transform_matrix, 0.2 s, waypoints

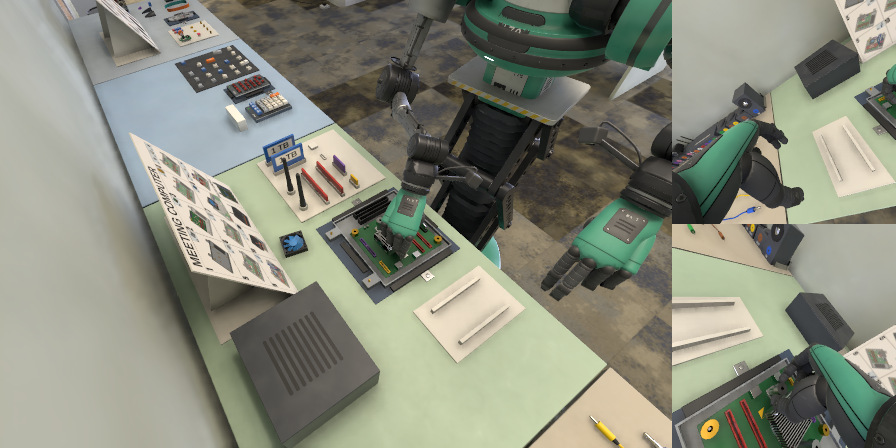R 457 65 53, 0 0 -100, 95 32 0, 11, tips 16 28 124, 16 64 125, 7 45 69, -10 42 62, -21 41 56. L 413 329 212, 0 -1 -100, -100 1 0, 68, tips 16 -5 125, 23 -88 126, 6 -89 126, -10 -40 66, -21 -39 59. Base. Camera 846 295 703, -39 -47 -79, -72 69 -5
right matrix: -0.323 0.946 0.001 0.457 0.946 0.323 0.004 0.065 0.003 0.002 -1.000 0.053; gripper: 0.011; thumb: 0.016 0.028 0.124; index: 0.016 0.064 0.125; middle: 0.007 0.045 0.069; ring: -0.010 0.042 0.062; little: -0.021 0.041 0.056
left matrix: -0.013 -1.000 0.004 0.413 -1.000 0.013 -0.007 0.329 0.007 -0.004 -1.000 0.212; gripper: 0.068; thumb: 0.016 -0.005 0.125; index: 0.023 -0.088 0.126; middle: 0.006 -0.089 0.126; ring: -0.010 -0.040 0.066; little: -0.021 -0.039 0.059
base: 0.000 0.000 0.000

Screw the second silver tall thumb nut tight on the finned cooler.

right matrix: -0.322 0.947 0.000 0.457 0.947 0.322 0.004 0.064 0.003 0.002 -1.000 0.054; gripper: 0.008; thumb: 0.003 0.032 0.124; index: 0.027 0.061 0.125; middle: 0.007 0.045 0.068
left thumb: 0.015 -0.005 0.125
